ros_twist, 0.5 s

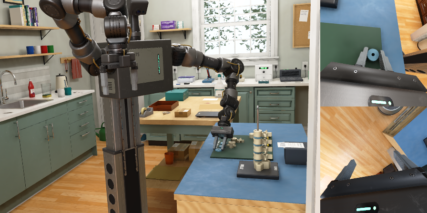R 480 -412 430, 0 0 -100, 0 100 0, 110. L 346 275 24, 24 -66 -71, -94 -35 0, 33. Base. Camera 1450 -1097 577, -74 65 -18, 67 74 -5

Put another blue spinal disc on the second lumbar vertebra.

right_twist: {linear: {x: 0.000, y: 0.000, z: 0.000}, angular: {x: 0.00, y: 0.00, z: 0.00}}
right_gripper: {position: 0.110}
left_twist: {linear: {x: 0.058, y: -0.020, z: 0.126}, angular: {x: 0.00, y: 0.00, z: 0.22}}
left_gripper: {position: 0.023}
cmd_vel: {linear: {x: 0.000, y: 0.000}, angular: {z: 0.000}}
